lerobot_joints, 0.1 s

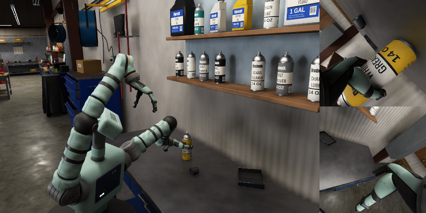R joints 170 28 -81 39 -141 164 158, 327 27 554, -7 0 -100, 100 0 -7, 81, tips 13 -10 103, 18 89 104, 3 90 105. L joints 123 81 122 101 80 132 -92, 235 738 104, 51 84 -18, -85 52 1, 58, tips 13 -4 104, 18 -76 105, 5 -74 105. Torso joints 197. Camera 885 -862 808, -47 85 -23, 88 47 -3
{"right_j1.pos": 169.8, "right_j2.pos": 28.4, "right_j3.pos": -81.2, "right_j4.pos": 39.3, "right_j5.pos": -140.7, "right_j6.pos": 164.1, "right_j7.pos": 158.4, "right_grip.pos": 100, "right_thumb_x.pos": 12.6, "right_thumb_y.pos": -10.3, "right_thumb_z.pos": 103.3, "right_index_x.pos": 17.8, "right_index_y.pos": 89.0, "right_index_z.pos": 104.3, "right_middle_x.pos": 3.4, "right_middle_y.pos": 89.6, "right_middle_z.pos": 105.3, "left_j1.pos": 122.8, "left_j2.pos": 80.7, "left_j3.pos": 121.6, "left_j4.pos": 101.0, "left_j5.pos": 80.3, "left_j6.pos": 132.2, "left_j7.pos": -92.3, "left_grip.pos": 73, "left_thumb_x.pos": 13.2, "left_thumb_y.pos": -4.0, "left_thumb_z.pos": 103.8, "left_index_x.pos": 18.2, "left_index_y.pos": -76.1, "left_index_z.pos": 104.8, "left_middle_x.pos": 4.6, "left_middle_y.pos": -74.1, "left_middle_z.pos": 105.0, "t1.pos": 197.2}

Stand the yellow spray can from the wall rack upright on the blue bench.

{"right_j1.pos": 169.8, "right_j2.pos": 28.5, "right_j3.pos": -81.1, "right_j4.pos": 39.5, "right_j5.pos": -140.7, "right_j6.pos": 164.1, "right_j7.pos": 158.5, "right_grip.pos": 100, "right_thumb_x.pos": 12.6, "right_thumb_y.pos": -10.3, "right_thumb_z.pos": 103.3, "right_index_x.pos": 17.8, "right_index_y.pos": 89.0, "right_index_z.pos": 104.3, "right_middle_x.pos": 3.4, "right_middle_y.pos": 89.6, "right_middle_z.pos": 105.3, "left_j1.pos": 122.8, "left_j2.pos": 80.7, "left_j3.pos": 121.6, "left_j4.pos": 101.1, "left_j5.pos": 80.3, "left_j6.pos": 132.2, "left_j7.pos": -92.4, "left_grip.pos": 100, "left_thumb_x.pos": 13.2, "left_thumb_y.pos": 10.0, "left_thumb_z.pos": 102.8, "left_index_x.pos": 18.2, "left_index_y.pos": -87.1, "left_index_z.pos": 104.8, "left_middle_x.pos": 3.6, "left_middle_y.pos": -88.1, "left_middle_z.pos": 105.0, "t1.pos": 197.2}
